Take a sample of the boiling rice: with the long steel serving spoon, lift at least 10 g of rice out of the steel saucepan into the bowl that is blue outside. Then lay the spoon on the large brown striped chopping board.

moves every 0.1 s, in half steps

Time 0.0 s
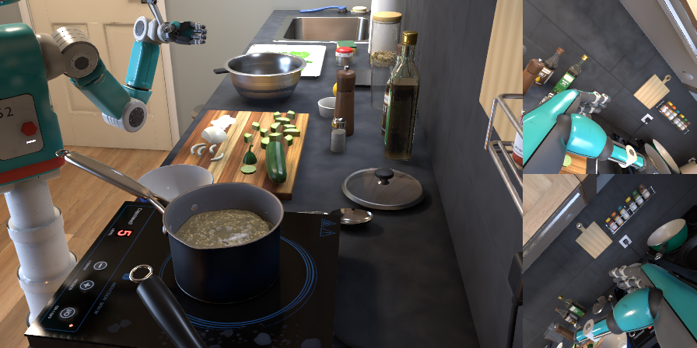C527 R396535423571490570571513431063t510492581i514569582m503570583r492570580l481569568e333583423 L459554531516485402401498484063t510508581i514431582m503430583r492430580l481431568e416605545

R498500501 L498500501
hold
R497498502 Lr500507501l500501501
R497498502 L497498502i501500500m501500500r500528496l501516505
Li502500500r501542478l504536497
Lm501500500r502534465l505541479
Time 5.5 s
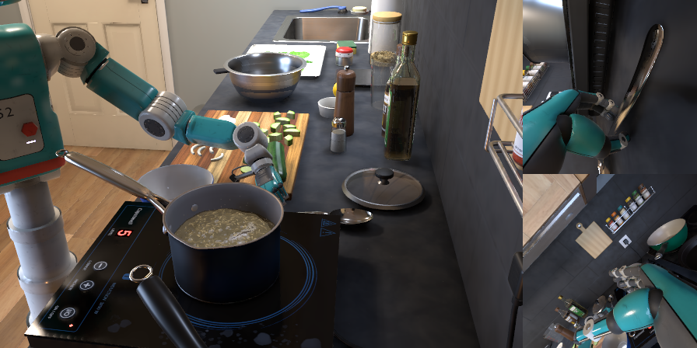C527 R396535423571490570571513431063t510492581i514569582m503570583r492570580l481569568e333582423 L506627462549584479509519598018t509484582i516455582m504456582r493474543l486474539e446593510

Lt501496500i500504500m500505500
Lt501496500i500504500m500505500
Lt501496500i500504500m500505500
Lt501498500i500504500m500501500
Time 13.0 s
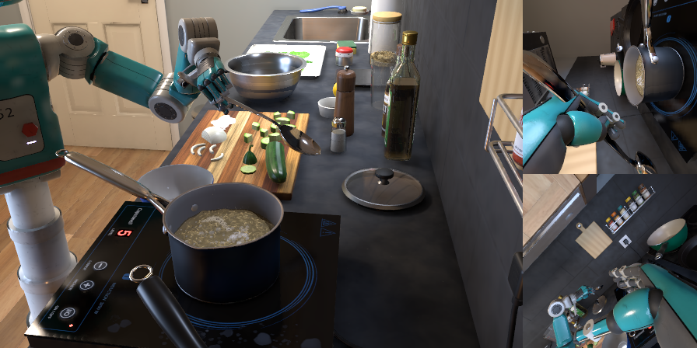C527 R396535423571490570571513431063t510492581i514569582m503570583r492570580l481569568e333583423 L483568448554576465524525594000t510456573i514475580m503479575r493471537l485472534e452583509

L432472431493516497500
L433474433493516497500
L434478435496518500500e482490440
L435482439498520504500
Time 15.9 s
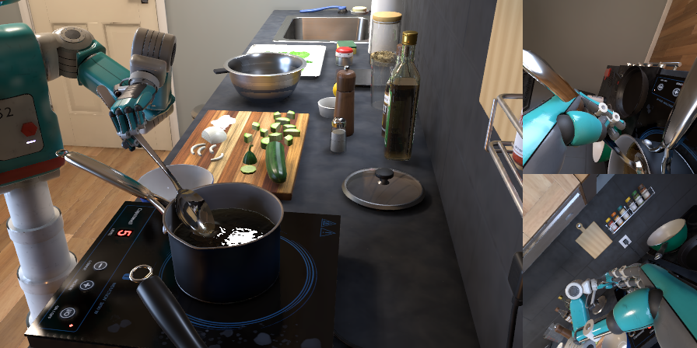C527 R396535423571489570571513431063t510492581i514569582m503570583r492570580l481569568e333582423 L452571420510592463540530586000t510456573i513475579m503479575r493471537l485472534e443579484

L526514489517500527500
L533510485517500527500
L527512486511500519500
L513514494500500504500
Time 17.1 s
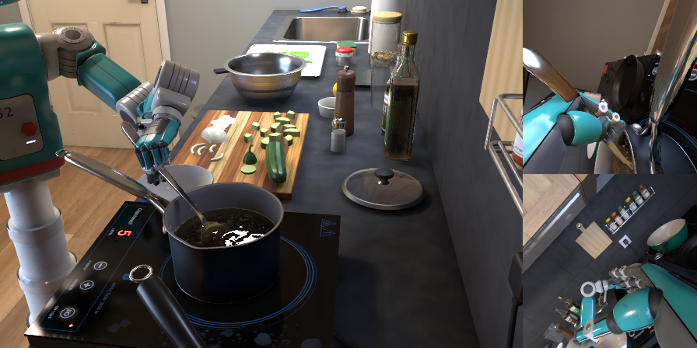C527 R396535423571489570571513431063t510492581i514569582m503570583r492570580l481569568e333582423 L461582415512591462541531586000t510456573i514475579m503479575r493471537l485472534e443579484

L520504490497500495500t502500501i498504498m500497503
L516504492497500495500t502498499
L516504495497500495500t502496498
L516504495497500495500l501500501
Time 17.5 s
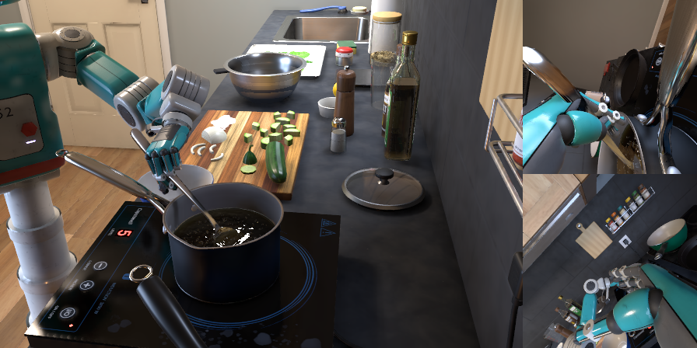C527 R396535423571489570571513431063t510492581i514569582m503570583r492570580l481569568e333582423 L465583412515590460542531585000t511458575i515471581m503477578r493472536l485472533e443576482

L514506496497500495500i496508495
L510504496497500495500
L508504498497500495500
L506504499497500495500i497506497
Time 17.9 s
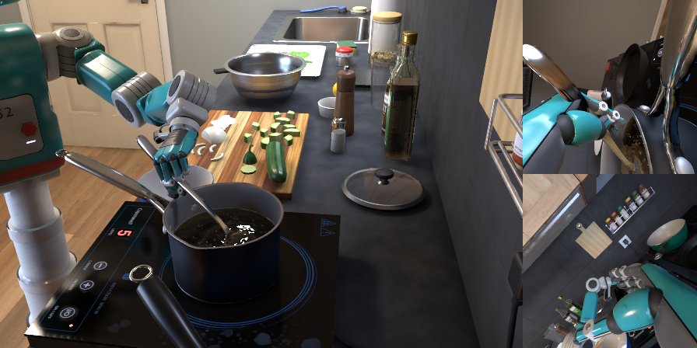C527 R396535423571489570571513431063t510492581i514569582m503570583r492570580l481569568e333582423 L468585410519589458544531584000t511458575i514473580m503477578r493472536l486472534e442573481

L505502501497498495500i498504498
L499502505496498493500i496507496m500501499
L492504510494500490500
L489502509493500488500m500501500
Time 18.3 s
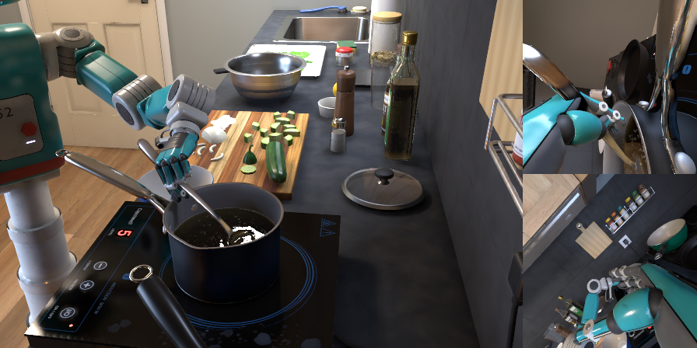C527 R396535423571489570571513431063t510492581i514569582m503570583r492570580l481569568e333582423 L469586410524586455545531584000t511458575i515473581m503477577r493472536l486472534e442576482

L489500509493500488500
L490496511494500490500
L490494511494500490500m500501499
L489494509494500490500t502492495i495508495m500503497
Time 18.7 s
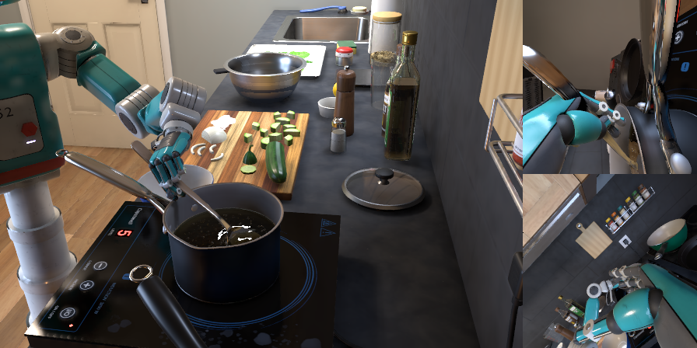C527 R396535423571489570571513431063t510492581i514569582m503570583r492570580l481569568e333582423 L467585411531582451547532582000t511458575i515473581m503477578r493472536l486472534e442581484

L489494509494500490500t503489492i494510494m499504496
L489496509493500488500t503488490m499505496
L489498509493500488500t503489491m499504497
L491498508493500488500t504487489i492513491m499505496
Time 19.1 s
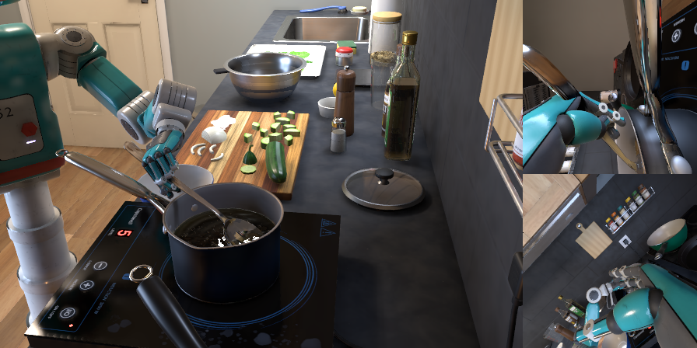C527 R396535423571489570571513431063t510492581i514569582m503570583r492570580l481569568e333582423 L466585412537576447550532581000t510456574i515473581m503478576r493472536l486472534e442585487

L491498508492500486500t505485487i491514490m499506495
L491498508492500486500t505483483i490515488m499508493
L491500508492500486500t506483484i491514489m499507494
L491500508494500487500t506484485i492513490
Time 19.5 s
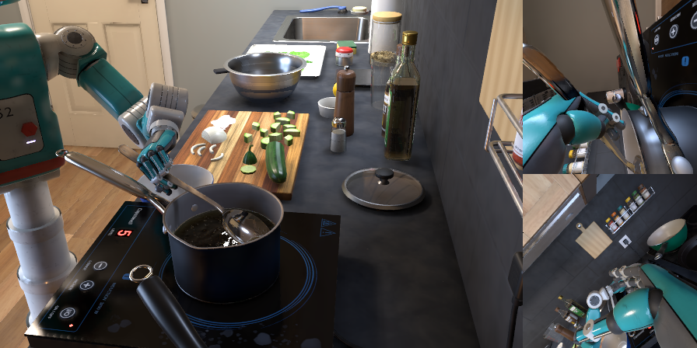C527 R396535423571489570571513431063t510492581i514569582m503570583r492570580l481569568e333582423 L464585413544569443553531579000t510454572i513476579m503480575r493472536l486472534e441589489

L491498508493500488500t506486487i493511492
L493492507495500491500t506486486i493512491
L493486507497500495500i492513489
L491482508498500497500i491514488
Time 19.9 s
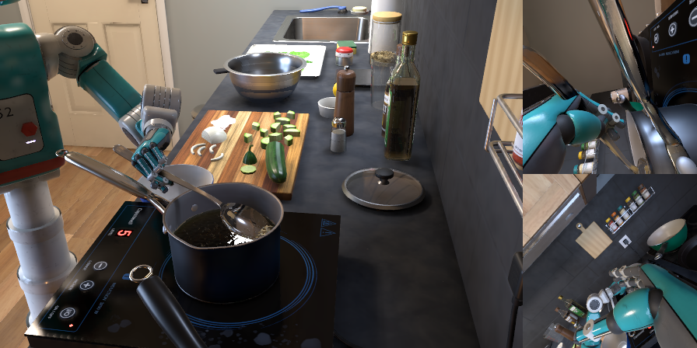C527 R396535423571489570571513431063t510492581i514569582m503570583r492570580l481569568e333582423 L463583413549564440555531578000t510454572i514475580m503480575r493472536l486472534e440591491

L489482509498500497500i492512490
L482480513498500497500i494510492
L474476516
L473474517499500498500
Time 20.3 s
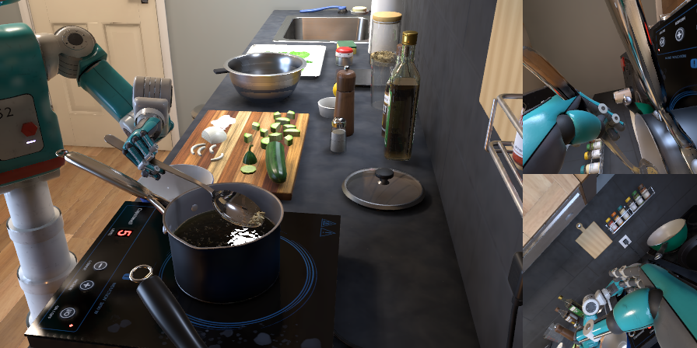C527 R396535423571489570571513431063t510492581i514569582m503570583r492570580l481569568e333582423 L459579416550562440555530578000t510453572i513476579m503480575r493472536l486472534e441591492

L475476517i493511491
L481484514498500497500
L486492511
L489496509497502495500
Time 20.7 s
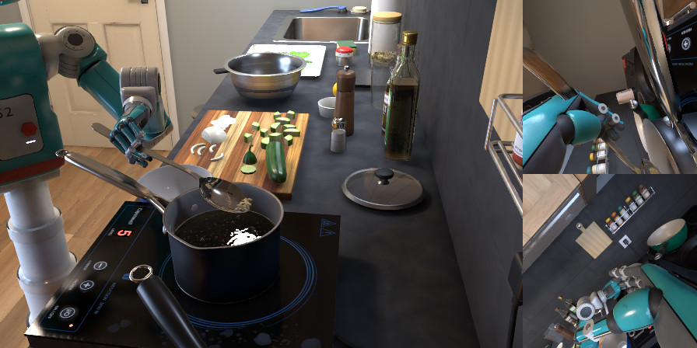C527 R396535423571489570571513431063t510492581i514569582m503570583r492570580l481569568e333582423 L455576418551561439556530577000t510453572i513476579m503480575r493472536l486472534e441592492

L491502508495502491500
L489508509492500486500
L487514510490500483500
L491512508491500485500
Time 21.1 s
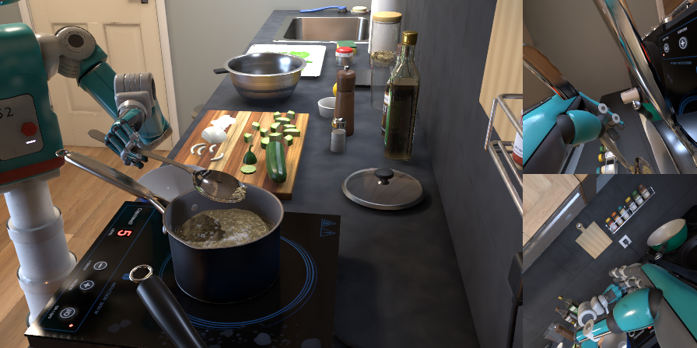C527 R396535423571489570571513431063t510492581i514569582m503570583r492570580l481569568e333582423 L453577419556553436559529575000t510453572i513476579m503480575r493472536l486472534e439595496

L494510506493500488500
hold
hold
hold
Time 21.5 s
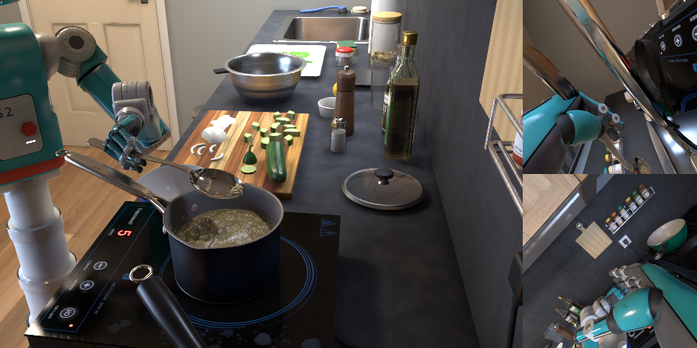C527 R396535423571489570571513431063t510492581i514569582m503570583r492570580l481569568e333582423 L453579420558548434561528574000t510453572i513476579m503480575r493472536l486472534e438597497

L498498504
Li494511492
hold
Lt505487487i493512490
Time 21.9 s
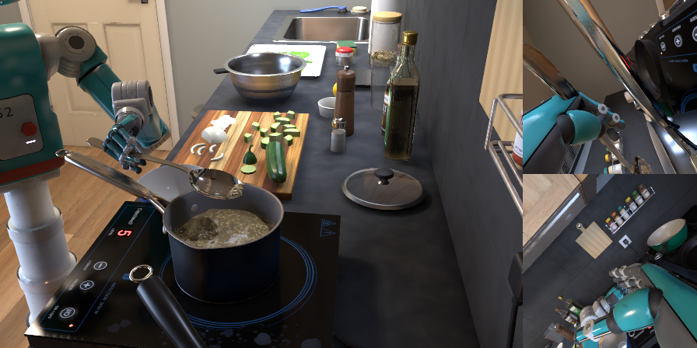C527 R396535423571489570571513431063t510492581i514569582m503570583r492570580l481569568e333582423 L452579420558548434561529574000t510453572i514475580m503480575r493472536l486472534e438597497

Li491514488
Li492513489
L500498507498502497500i494510492
L499496517497506495500e501504509
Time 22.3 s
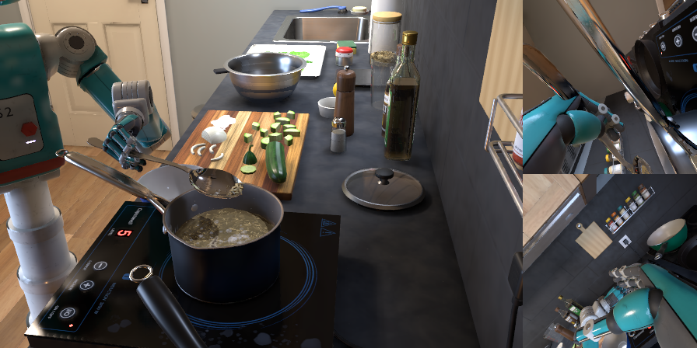C527 R396535423571489570571513431063t510492581i514569582m503570583r492570580l481569568e333582423 L453578420558547434561528574000t509453572i512477578m503480575r493472536l486472534e439597498

L500494535495512491500
L503492552492518486500
L502492569492524486500
L497496584492526491500t506487488
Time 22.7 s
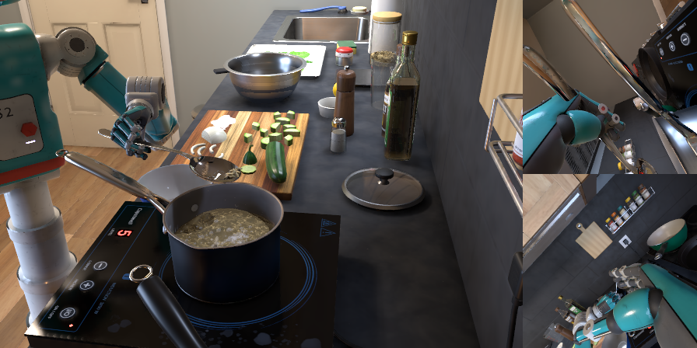C527 R396535423571489570571513431063t510492581i514569582m503570583r492570580l481569568e333582423 L453577430552539424572526564000t509453571i513477578m503480575r493472536l486472534e442598509

L493502596494526494500e509494595
L488506603498528497500e497494598
L486508604499528498500t506487487e481496591
L484512604499526498500e464504578
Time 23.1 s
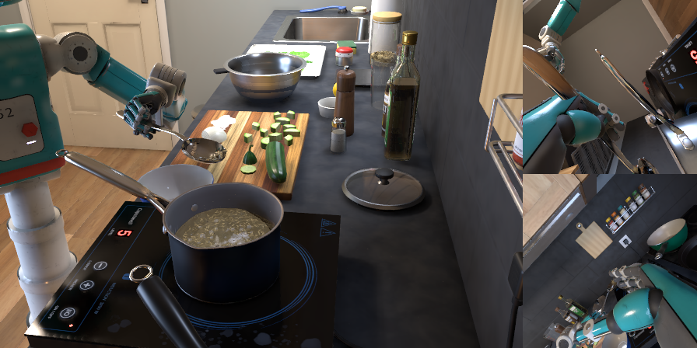C527 R396535423571490570571513431063t510492581i514569582m503570583r492570580l481569568e333582423 L451578451537536414584526547000t510453572i513477579m503481575r493472536l486472534e441597531

L483522602499524498500e448516565
L479532600500520500500t505487488
L478538598503516501500
L475544597504514502500
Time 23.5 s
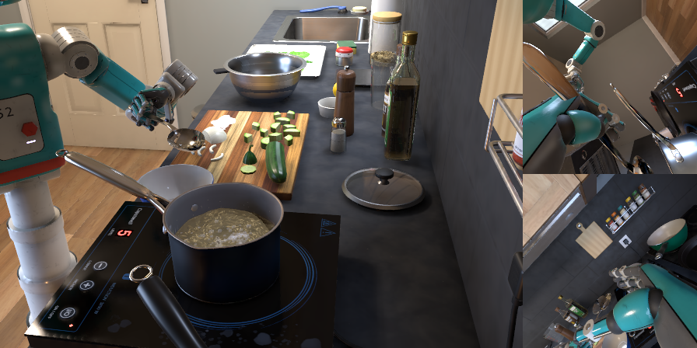C527 R396535423571490570571513431063t510492581i514569582m503570583r492570580l481569568e333582423 L446584472524536410591525534000t510453572i513477578m503481575r493472536l486472534e428600544

L475546597504512502500
L474546596504512502500t506487487
L475544593505512504500
L476538587509512506500m499505496
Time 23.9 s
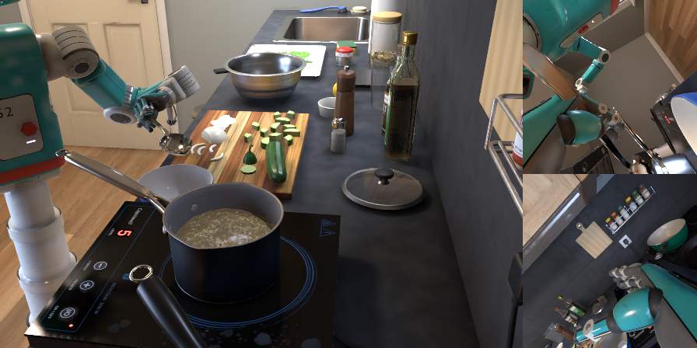C527 R396535423571490570571513431063t510492581i514569582m503570583r492570580l481569568e333582423 L441594492515539409593526526000t510453571i513477578m503481575r493472536l486472534e412601551

L480520571519508512500t505487488
L485494544534504521500
L492470517547500530500e536450536
L500454496557496536500e565436533
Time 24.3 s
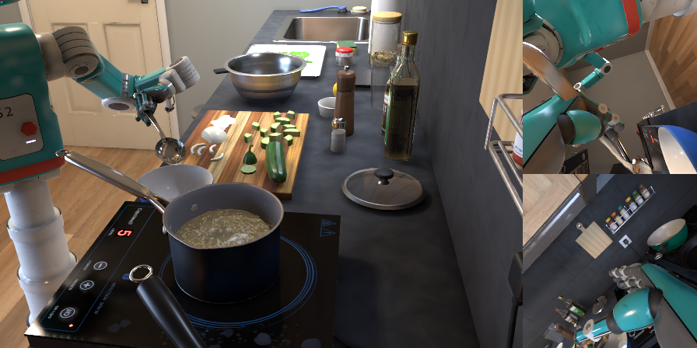C527 R396535423571490570571513431063t510492581i514569582m503570583r492570580l481569568e333582423 L438594503504560420590533530000t509453572i513477578m503481575r493472536l486472534e412594558

L507448477558492537500e584430519
L511448460556488538500
L514452449555484539500
L519456439555480539500e597432459
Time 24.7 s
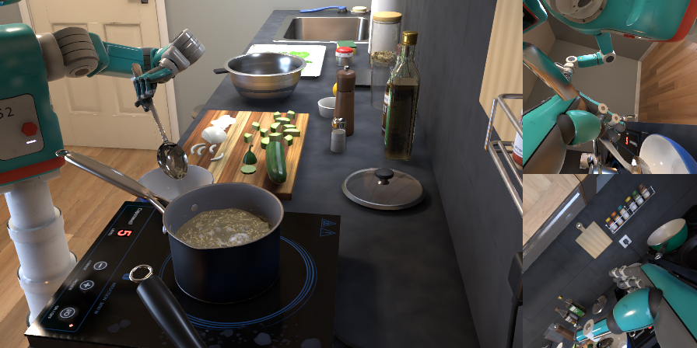C527 R396535423571490570571513431063t510492581i514569582m503570583r492570580l481569568e333583423 L440584496487587453575540553000t509453572i513477578m503481575r493472536l486472534e432579559

L522462433553476538500
L526468428551474537500
L524476436542474531500
L516484453530480519500
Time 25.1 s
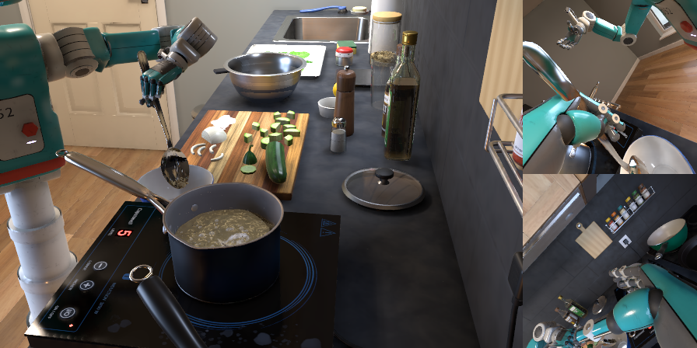C527 R396535423571490570571513431063t510492581i514569582m503570583r492570580l481569568e333583423 L445577481468593483553532578000t509453572i513477578m503481575r493472536l486472534e448563547

L507490473518488510500
hold
L498498501500498500500
hold
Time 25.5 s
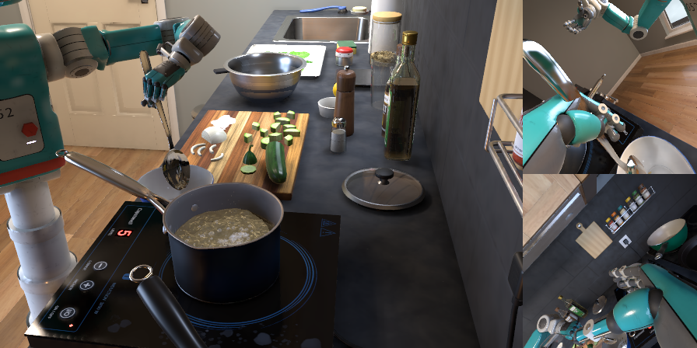C527 R396535423571490570571513431063t510492581i514569582m503570583r492570580l481569568e333583423 L447576478464593489547528584000t509453572i513477578m503481575r493472536l486472534e450560543

hold
hold
hold
hold
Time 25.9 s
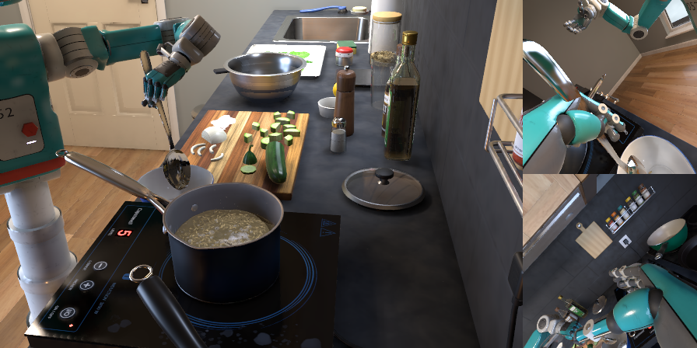C527 R396535423571490570571513431063t510492581i514569582m503570583r492570580l481569568e333583423 L447576478464593489547528584000t509453572i513477578m503481575r493472536l486472534e450560543

L496498500
hold
L496498500
hold
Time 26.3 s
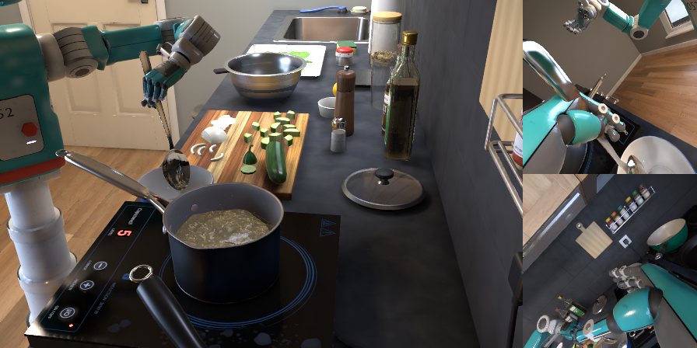C527 R396535423571490570571513431063t510492581i514569582m503570583r492570580l481569568e333583423 L447576478464593489547528584000t509453571i513477578m503481575r493472536l486472534e450560543

hold
L494494509490506492500
L491486515477514481500
L489478521461524467500
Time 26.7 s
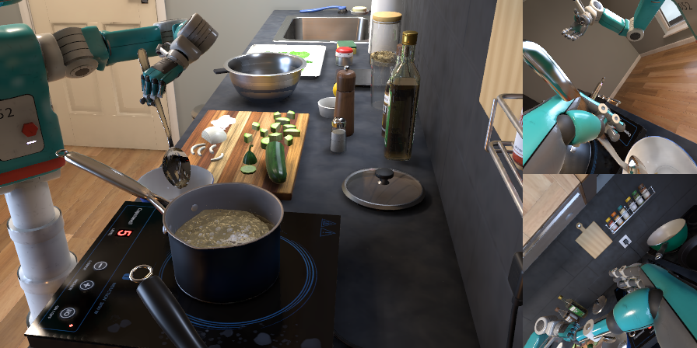C527 R396535423571490570571513431063t510492581i514569582m503570583r492570580l481569568e333583423 L446575479470594483553531579000t509453572i513477578m503481575r493472536l486472534e449561545

L489472516452530459500
L495464491455522462500
L502456461466508467500
L508446432478494476500
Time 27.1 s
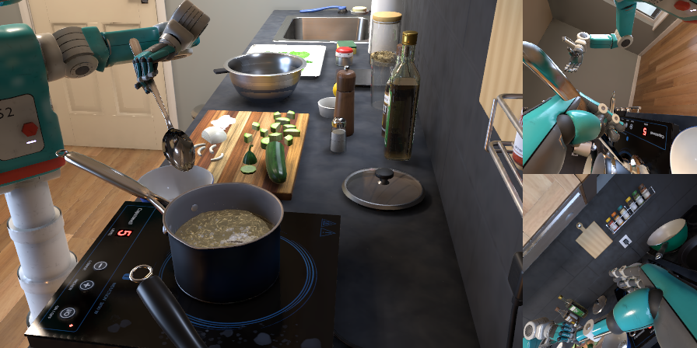C527 R396535424571490570571513431063t510492581i514569582m503570583r492570580l481569568e333583423 L446568476491590457573535558000t509453572i513477578m503481575r493472536l486472534e449562546

L510440412487484482500
L511442402492480486500
L510446398493478488500
L508460390496476493500e510438412
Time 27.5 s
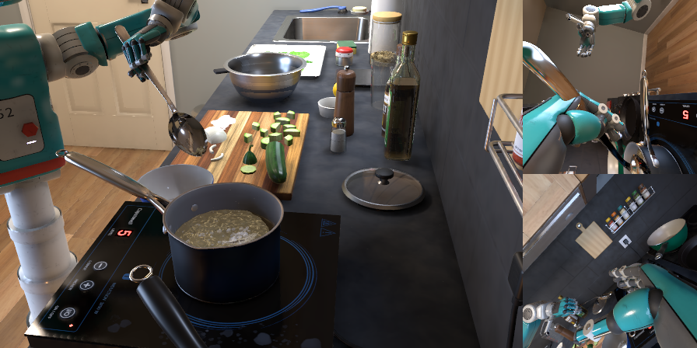C527 R396535423571490570571513431063t510492581i514569582m503570583r492570580l481569568e333583423 L450556455508587450569531566000t510453571i513477578m503481575r493472536l486472534e453546533

L505478382499474498500e502446400
L503494374502472503500
L502504372504470507500
L501508387504474507500
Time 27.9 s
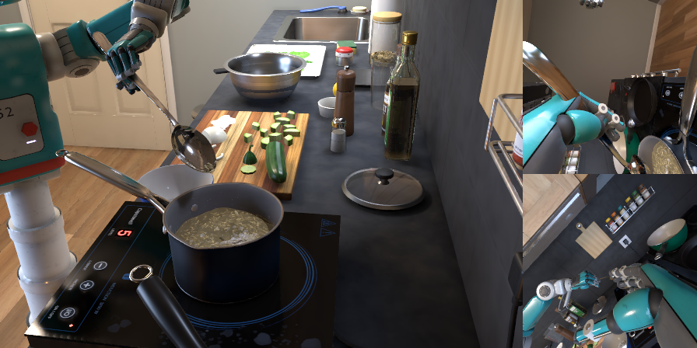C527 R396535423571490570571513431063t510492581i514569582m503570583r492570580l481569568e333582423 L451553428516588455554531578000t510452571i512477578m503481575r493472536l486472534e451535510

L500506408503478505500
L495504442502488503500e488526427
L498502473501492502500e505548455
L507500496e507536477
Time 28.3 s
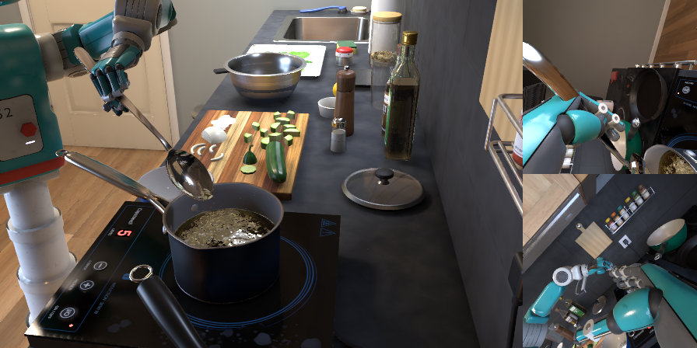C527 R395535423571489570571513431063t510492581i514569582m503570583r492570580l481569568e333582423 L451554414518589458544530584000t510452571i512477578m503481575r493472536l486472534e448539495

hold
hold
hold
hold
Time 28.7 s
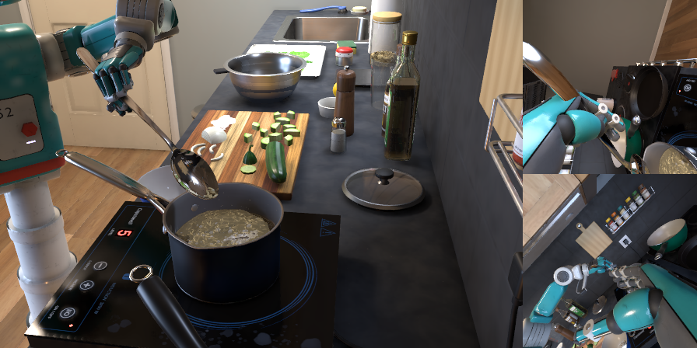C527 R396535423571490570571513431063t510492581i514569582m503570583r492570580l481569568e333582423 L452554414518589459544530585000t510452571i512477578m503481575r493472536l486472534e449540494

hold
L498500504
L499500505
hold
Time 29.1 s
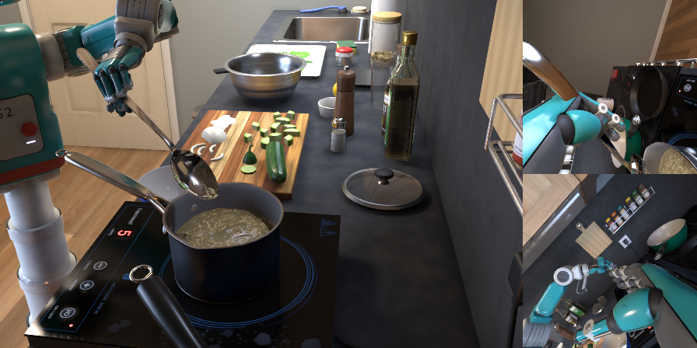C527 R396535423571489570571513431063t510492581i514569582m503570583r492570580l481569568e333582423 L452555414518589459543530585000t510452571i512477578m503481575r493472536l486472534e449540495

hold
hold
L499498505i494510493
L505498511
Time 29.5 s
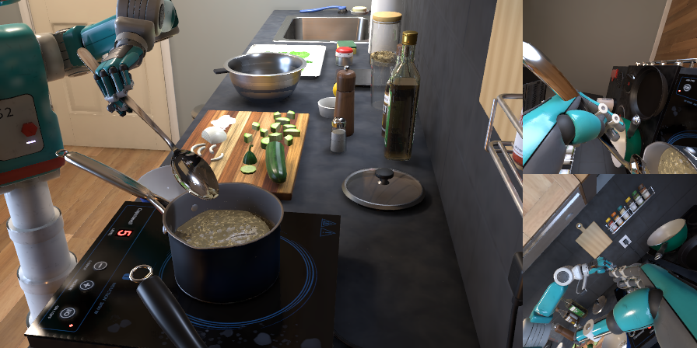C527 R396535423571489570571513431063t510492581i514569582m503570583r492570580l481569568e333582423 L452555414518589459543530585000t510452571i513476579m503481575r493472536l486472534e449540495

L513498525498500497500i493511491
L523498542497500495500t505488489i491514489
L533498557496500493500
L538500573495502491500i493511491
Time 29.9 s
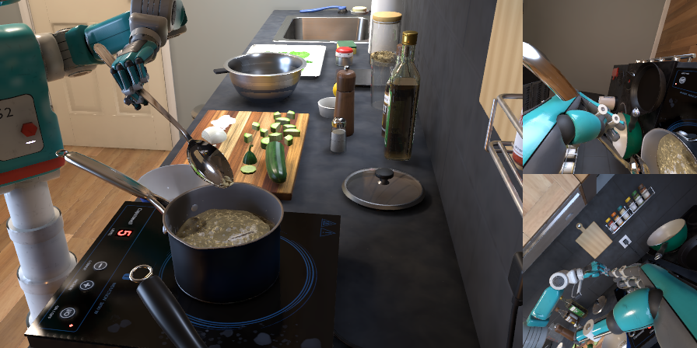C527 R396535423571489570571513431063t510492581i514569582m503570583r492570580l481569568e333582423 L457554422521588457544531584000t509453572i513476579m503481575r493472536l486472534e452541502

L538502585494504490500i492512490
L533506592493504488500e512518584
L525512599492504486500i493511491e504520591
L515518601492504486500t506488488
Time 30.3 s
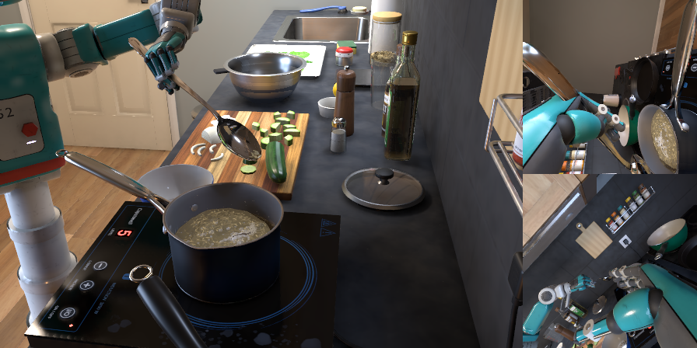C527 R396535423571490570571513431063t510492581i514569582m503570583r492570580l481569568e333582423 L465556441527583451550531581000t509453572i513477578m503481575r493472536l486472534e455546522

L502524599492506486500
L491528592492508486500
L480528582493508488500t505488489
L472526569493508488500t505489490
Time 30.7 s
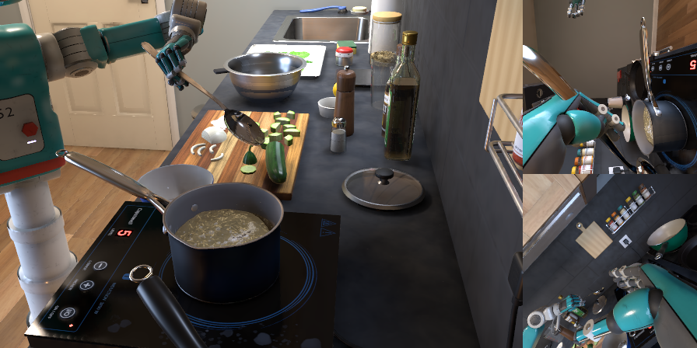C527 R396535423571490570571513431063t510492581i514569582m503570583r492570580l481569568e333582423 L464562461532577444557531576000t510452571i513477578m503481575r493472536l486472534e451556541

L468522555494510490500
L468520543495508491500t505488489
L470514532496506493500e480536521
L478508521497504495500e486526516
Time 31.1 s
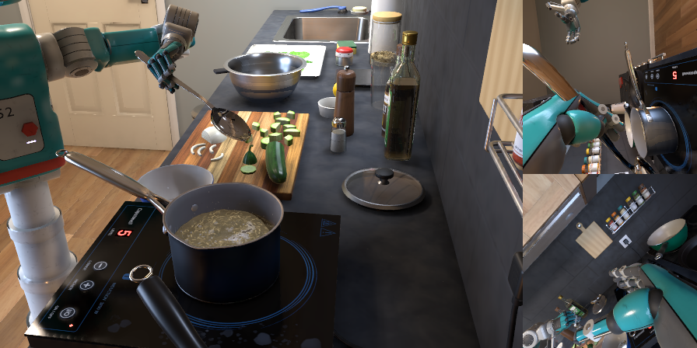C527 R396535423571490570571513431063t510492581i514569582m503570583r492570580l481569568e333583423 L458566470534572439563531571000t509452571i513477578m503481575r493472536l486472534e445566550

L487504510e494510506
L493502504500502500500
hold
hold
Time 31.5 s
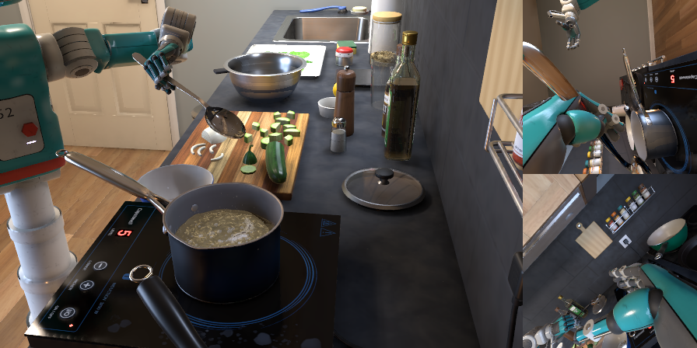C527 R396535423571490570571513431063t510492581i514569582m503570583r492570580l481569568e333583423 L457567471533571438564531570000t509452571i512477578m503481575r493472536l486472534e444567551

hold
hold
hold
L497496499i494510492
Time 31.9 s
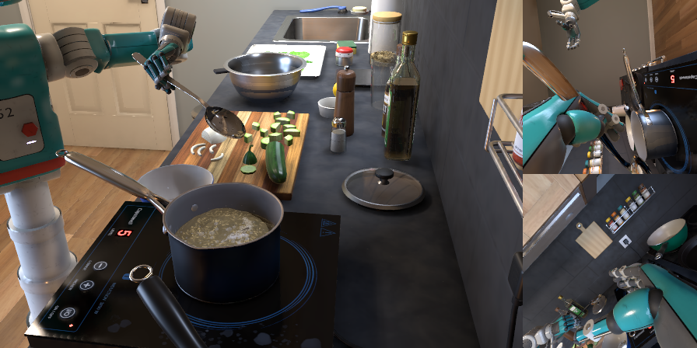C527 R396535423571490570571513431063t510492581i514569582m503570583r492570580l481569568e333583423 L457567472533571438564531570000t509452571i512477578m503481575r493472536l486472534e444567551

hold
hold
Li493511491
hold
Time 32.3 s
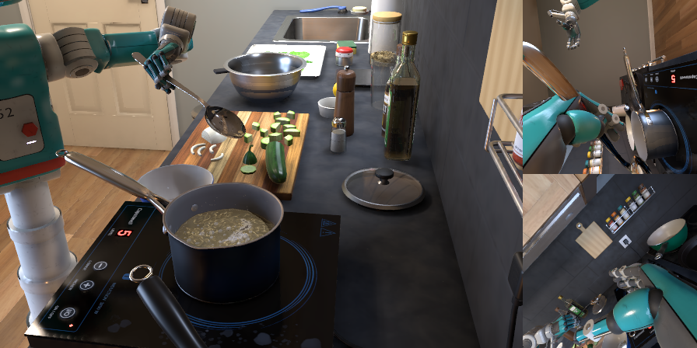C527 R396535423571490570571513431063t510492581i514569582m503570583r492570580l481569568e333583423 L457567471533571438564531570000t509452571i513477578m503481575r493472536l486472534e445567551

R497496502 L497494502
R497484502e488478500 L497482502e505504490
R497468502e478456502 L497468502e508510479
R497460502e480448503 L497460502e508504471
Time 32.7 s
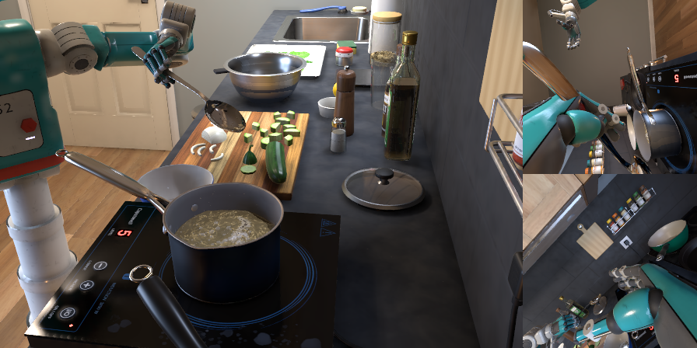C527 R396531423571490570571513431063t510492581i514569582m503570583r492570580l481569568e331577423 L457563471533571438564531570000t509452571i513477579m503481575r493472536l486472534e445568548

R497464502e485454502 L497462502e507504470
R497478499e488468500 L498474501e506512468
R497492499e493486500 L497490499e506518475
hold
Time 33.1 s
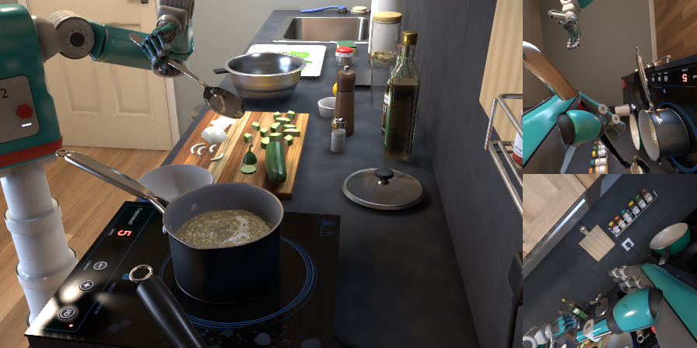C527 R396526423571490570571513431063t510492581i514569582m503570583r492570580l481569568e327570423 L457558471533571438564531570000t509452571i513477578m503481575r493472536l486472534e446571542

hold
hold
hold
L497506460499494503500
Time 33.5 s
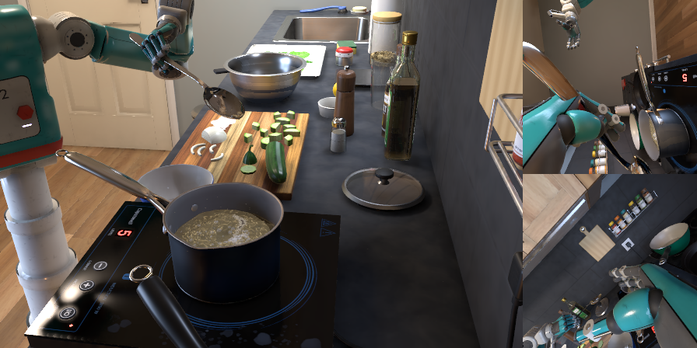C527 R396526423571490570571513431063t510492581i514569582m503570583r492570580l481569568e327570423 L457558471533571438564531570000t509452571i512477578m503481575r493472536l486472534e447571542

L496514420497490507500
L498516424497490507500e527424486
L500512446499492505500e521470469
L501510455499492505500
